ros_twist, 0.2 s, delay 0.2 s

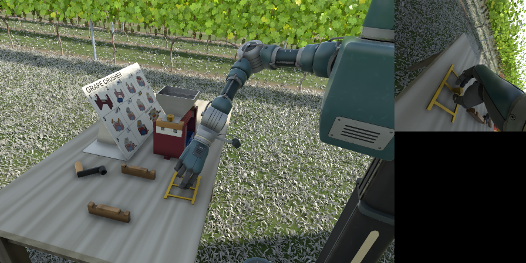R 422 112 809, 37 12 -92, -31 95 0, 24, tips 15 27 125, 24 65 126, 6 67 125, -10 40 66, -21 39 59. Base. Camera 145 640 1325, 38 -79 -48, -88 -47 8

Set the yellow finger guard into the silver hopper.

twist: {linear: {x: 0.000, y: 0.000, z: 0.000}, angular: {x: 0.00, y: 0.00, z: 0.00}}
gripper: {position: 0.008}
thumb: {thumb_x: 0.001, thumb_y: 0.016, thumb_z: 0.000}
index: {index_x: 0.000, index_y: -0.019, index_z: 0.000}
middle: {middle_x: 0.000, middle_y: -0.016, middle_z: 0.000}
ring: {ring_x: 0.000, ring_y: 0.000, ring_z: 0.000}
little: {little_x: 0.000, little_y: 0.000, little_z: 0.000}
cmd_vel: {linear: {x: 0.000, y: 0.000}, angular: {z: 0.00}}
